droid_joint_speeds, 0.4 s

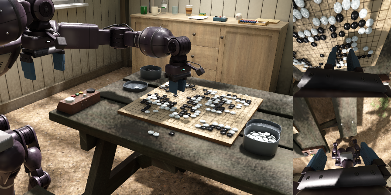R joints 140 56 -71 110 -74 97 -94, 650 -26 255, 0 0 -100, 0 -100 0, 94. L joints 103 76 -51 70 84 -93 -2, 848 438 92, 0 -1 -100, -33 -94 1, 30. Torso joints 48. Camera 1337 -560 512, -50 78 -38, 84 54 1

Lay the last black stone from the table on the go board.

[0.00, 0.00, 0.00, 0.00, 0.00, 0.00, 0.00, 0.00, 0.31, -0.47, -0.16, -0.26, -0.12, -0.06, 0.22, 0.68, -0.001]
